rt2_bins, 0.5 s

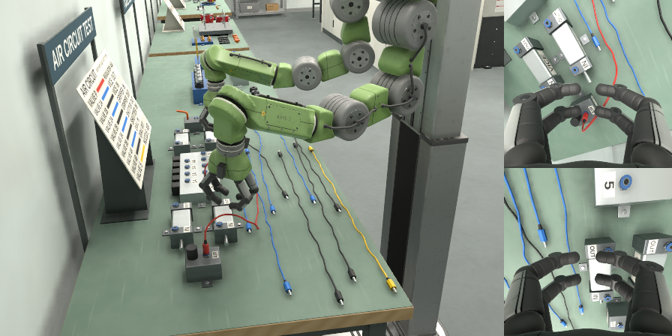R 507 -290 80, 1 0 -100, 100 -9 1, 20, tips 18 -18 130, 18 18 131, -18 17 131, -18 -18 131. L 536 325 139, 6 -19 -98, -83 54 -16, 19, tips 18 17 131, 18 -17 130, -18 -17 131, -18 18 131. Base. Camera 613 1318 709, -12 -89 -44, -99 15 -4

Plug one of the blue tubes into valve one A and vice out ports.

0 105 20 115 85 135 131 214 128 128 128 128 128 128 128 128 128 128 128 128 109 89 94 158 122 39 217 128 128 128 128 128 128 128 128 128 128 128 128 128 128 128
